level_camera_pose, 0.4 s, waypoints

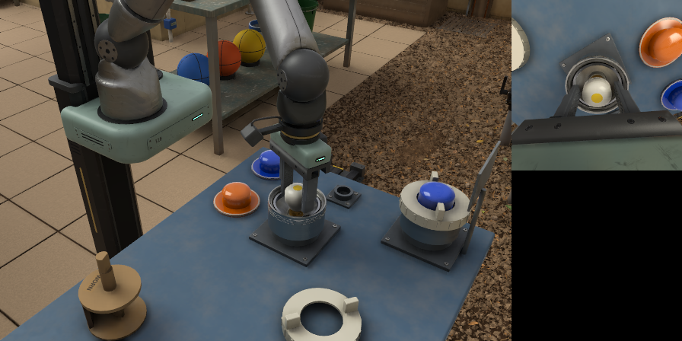R 69 515 677, 0 100 0, -50 0 86, 54. Camera 606, 0 56 83, 100 1 0
R517629419500600500450500586054

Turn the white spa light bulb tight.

R517629419500600500401500515054
